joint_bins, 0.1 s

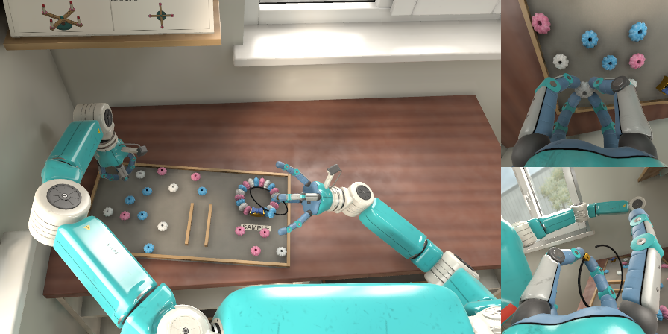R joints 40 19 -40 96 142 -44 66, 389 74 200, -18 92 35, 39 40 -83, 6, tips 0 -9 123, 75 0 122, 0 10 123, -75 0 122. L joints 89 69 -101 61 -60 76 -144, 544 475 71, -4 -12 -99, -84 -54 10, 20, tips 0 17 122, 17 0 123, 0 -17 123, -17 0 123. Torso joints 368. Base. Camera -138 196 1080, 57 -5 -82, -3 -100 4

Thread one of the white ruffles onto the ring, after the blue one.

128 128 128 128 128 128 128 0 128 128 128 128 128 128 128 128 128 128 128 128 129 130 135 134 141 137 130 12 128 128 128 128 128 128 128 128 128 128 128 128 128 128 128 128
